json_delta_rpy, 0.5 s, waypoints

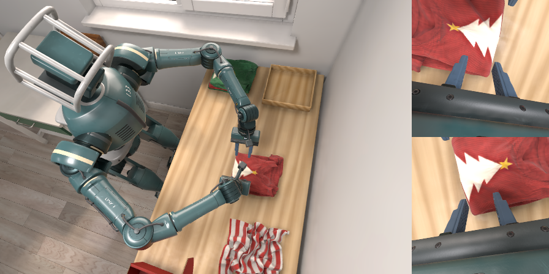R 546 -71 78, 1 43 -90, 100 3 2, 44. L 539 50 80, 0 -43 -90, -100 -8 3, 43. Base. Camera 627 -311 1045, -25 37 -89, 94 29 -14

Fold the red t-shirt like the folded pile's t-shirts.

{"right": {"position": {"x": -1.5, "y": 1.9, "z": -48.2}, "rotation": {"roll": 0.3, "pitch": 0.4, "yaw": -0.1}}, "left": {"position": {"x": 0.2, "y": -1.3, "z": -47.5}, "rotation": {"roll": -0.1, "pitch": 0.6, "yaw": 0.1}}, "base": {"forward": -0.1, "left": 0.0, "turn_left": 0.0}}
